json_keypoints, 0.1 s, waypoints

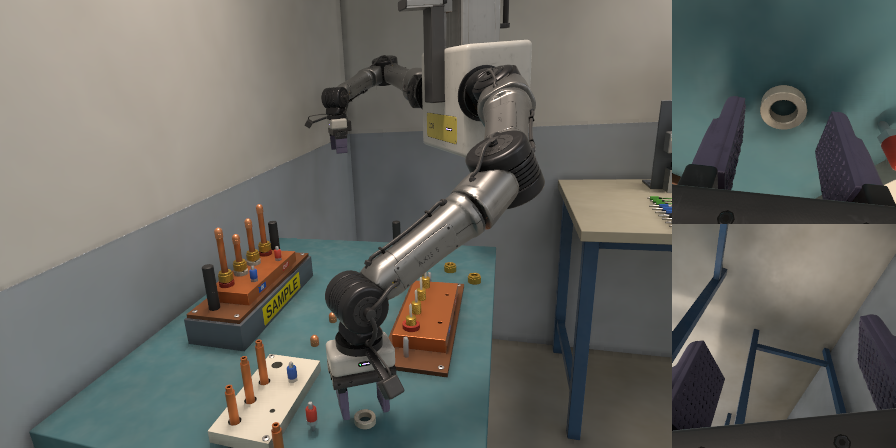R 309 -399 278, 0 0 -100, 0 -100 0, 94. L 490 647 37, 0 0 -100, 100 0 0, 51. Base. Camera 605 1237 519, -15 -94 -30, -98 18 -8
{"right": {"points": [308.6, -399.0, 398.0, 308.6, -342.0, 278.0, 308.6, -456.0, 278.0]}, "left": {"points": [489.6, 647.0, 157.0, 525.2, 647.3, 37.0, 453.9, 647.1, 37.0]}, "base": [0.0, 0.0, 0.000]}

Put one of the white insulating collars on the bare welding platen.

{"right": {"points": [308.7, -399.1, 399.1, 308.7, -342.1, 279.1, 308.7, -456.1, 279.1]}, "left": {"points": [489.4, 646.4, 142.0, 525.2, 647.3, 22.1, 453.9, 647.1, 22.0]}, "base": [-0.1, 0.1, 0.000]}
